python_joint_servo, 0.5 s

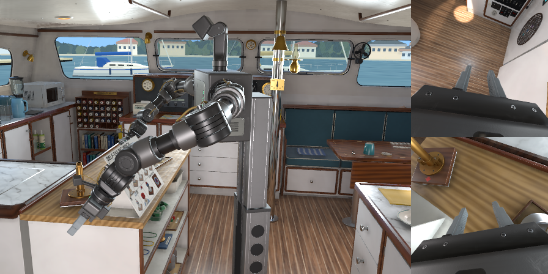R joints 72 74 -113 103 -12 -11 -98, 513 -453 117, 57 25 -78, 41 -91 1, 57. L joints 87 71 -113 97 -24 -12 -81, 592 499 191, 63 -11 -77, -17 -99 0, 37. Torso joints 930. Camera 404 1560 707, -18 -96 -23, -98 18 1
right.servo_j([1.262, 1.299, -1.966, 1.797, -0.212, -0.188, -1.712])
right.gripper.move(0.057)
left.servo_j([1.511, 1.247, -1.972, 1.685, -0.426, -0.217, -1.420])
left.gripper.move(0.037)
torso.move(0.930)

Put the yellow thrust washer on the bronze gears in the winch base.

right.servo_j([1.203, 1.476, -2.047, 1.919, -0.047, -0.410, -1.545])
left.servo_j([1.512, 1.247, -1.972, 1.685, -0.428, -0.217, -1.419])
